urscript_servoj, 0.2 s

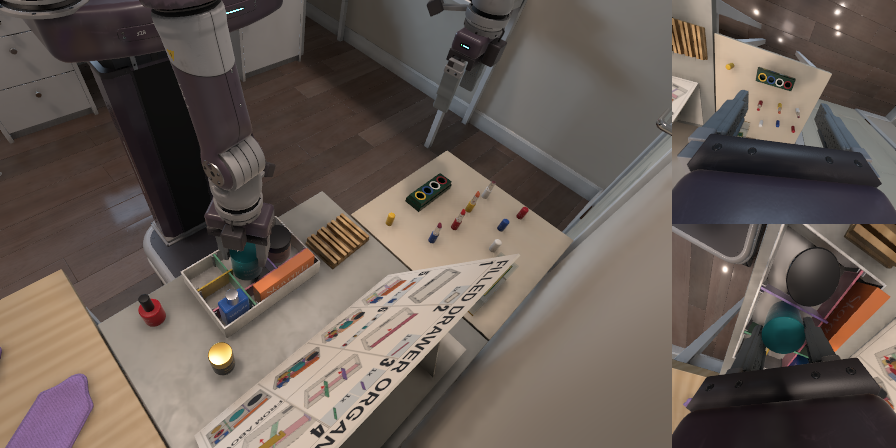R joints -10 54 28 85 0 13 62, 443 -121 65, 0 0 -100, 78 63 0, 53. L joints 19 39 13 88 0 40 -12, 486 340 247, 0 1 -100, -13 99 0, 94. Torso joints 820. Base. Camera 776 -300 645, -39 48 -79, 67 74 12
servoj([-0.1751, 0.9408, 0.4834, 1.4868, -0.0039, 0.2259, 1.0734]) # right
rq_move(112) # right
servoj([0.3398, 0.6807, 0.2275, 1.5327, -0.0057, 0.6931, -0.2054]) # left
rq_move(0) # left
set_torso([0.820])
set_base([0.000, 0.000, 0.0000])

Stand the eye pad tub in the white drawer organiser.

servoj([-0.1748, 0.9610, 0.4885, 1.4740, -0.0034, 0.2104, 1.0725]) # right
rq_move(139) # right
